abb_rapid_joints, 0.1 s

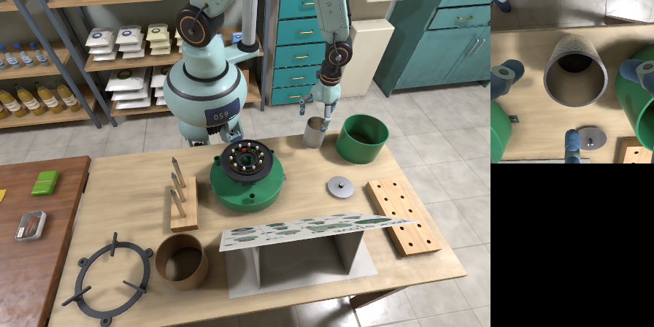R joints -40 32 120 -7 24 12, 318 269 134, 0 -1 -100, 83 56 -1, 102, tips 0 -59 146, 51 29 146, -51 29 147. Torso joints 317. Base. Camera 778 -304 766, -52 30 -80, 51 86 -1
MoveAbsJ [-39.6,32.5,120.3,-7.5,24.3,12.0], vmax, fine, tool0;
g_MoveTo 101.7;
Set_thumb [0.0,-59.2,146.4];
Set_index [51.2,29.2,146.5];
Set_middle [-50.6,29.3,146.5];
Set_torso [317.0];
Set_base [0.0,0.0,0.0];

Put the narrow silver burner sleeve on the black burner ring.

MoveAbsJ [-39.7,36.4,119.5,-8.5,21.2,13.2], vmax, fine, tool0;
g_MoveTo 83.9;
Set_thumb [0.0,-49.2,146.4];
Set_index [41.2,23.2,146.5];
Set_middle [-40.6,23.3,146.5];
